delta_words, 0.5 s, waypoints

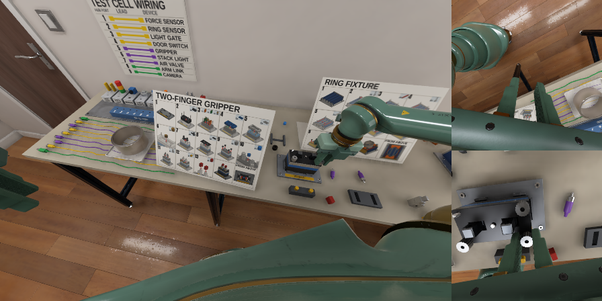R 343 453 296, 0 100 0, 100 0 -9, 17. L -348 256 95, 0 100 0, -62 0 79, 25. Base. Camera 552, 0 80 61, 100 0 0

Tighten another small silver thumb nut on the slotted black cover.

R left 1 ccw 42 open 15 L right 0 ccw 1 B500500500
